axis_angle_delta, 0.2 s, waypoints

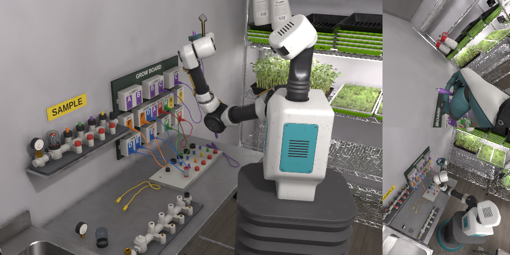R 358 -537 639, 70 -70 -10, -71 -71 0, 1, tips 17 34 106, 19 56 108, 6 45 62, -10 44 56, -22 42 51. Base. Camera 150 1141 975, 12 -91 -40, -99 -13 0

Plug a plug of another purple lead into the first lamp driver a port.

position: 0.0 0.0 0.0; gripper: 0.0; thumb: 0.1 1.1 -0.5; index: 0.3 -1.2 -0.7; middle: 0.0 0.0 -0.1; ring: 0.0 0.0 0.0; little: 0.0 -0.1 0.0
base: 0.0 0.0 0.0
